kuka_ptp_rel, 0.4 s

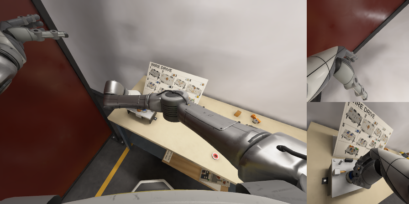R joints 66 -6 -80 52 42 -103 140, 642 88 128, 1 -1 -100, 39 -92 1, 20, tips 15 31 134, 26 67 136, 7 67 135, -11 47 60. L joints 25 72 12 144 -147 77 -41, 552 291 635, 83 -56 -10, -56 -82 -7, 104, tips 9 10 133, 25 -112 135, 6 -113 135, -11 -113 131. Torso joints 889. Base. Camera 131 0 781, 62 -4 -78, -5 -100 0

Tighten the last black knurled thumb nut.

R: PTP_REL {A1 2.68, A2 8.98, A3 -9.46, A4 16.36, A5 0.75, A6 8.27, A7 -7.73}
R: GRIP(26.1)
R: SET_thumb({thumb_x -0.4, thumb_y -4.4, thumb_z 0.3})
R: SET_index({index_x -0.1, index_y 3.3, index_z 0.0})
R: SET_middle({middle_x 0.0, middle_y 5.0, middle_z 1.3})
L: PTP_REL {A1 0.29, A2 -0.06, A3 -0.20, A4 0.14, A5 -0.05, A6 0.29, A7 0.03}
